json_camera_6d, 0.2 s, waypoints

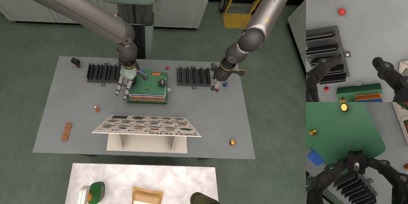R -105 -106 844, -3 37 93, -50 80 -34, 32, tips 0 -27 144, 23 101 131, 0 23 146, -23 98 133. L 312 -100 857, -3 37 93, -25 90 -36, 51, tips 0 35 145, 23 -103 129, 0 -33 146, -23 -102 130. Base. Camera 906, 3 -37 -93
{"right": {"position": [-0.105, -0.106, 0.844], "rotation": [0.868, 0.470, -0.160, -0.496, 0.801, -0.336], "gripper": 0.032, "thumb": [0.000, -0.027, 0.144], "index": [0.023, 0.101, 0.131], "middle": [0.000, 0.023, 0.146], "ring": [-0.023, 0.098, 0.133]}, "left": {"position": [0.312, -0.100, 0.857], "rotation": [0.968, 0.241, -0.069, -0.250, 0.897, -0.364], "gripper": 0.051, "thumb": [0.000, 0.035, 0.145], "index": [0.023, -0.103, 0.129], "middle": [0.000, -0.033, 0.146], "ring": [-0.023, -0.102, 0.130]}, "base": [0.000, 0.000, 0.000]}

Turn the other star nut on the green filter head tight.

{"right": {"position": [-0.105, -0.107, 0.843], "rotation": [0.587, 0.758, -0.286, -0.809, 0.538, -0.235], "gripper": 0.017, "thumb": [0.000, 0.003, 0.132], "index": [0.023, 0.088, 0.140], "middle": [0.000, -0.017, 0.125], "ring": [-0.023, 0.090, 0.140]}, "left": {"position": [0.312, -0.100, 0.857], "rotation": [0.968, 0.242, -0.072, -0.252, 0.899, -0.359], "gripper": 0.051, "thumb": [0.000, 0.035, 0.145], "index": [0.023, -0.102, 0.129], "middle": [0.000, -0.034, 0.146], "ring": [-0.023, -0.102, 0.129]}, "base": [0.000, 0.000, -0.001]}
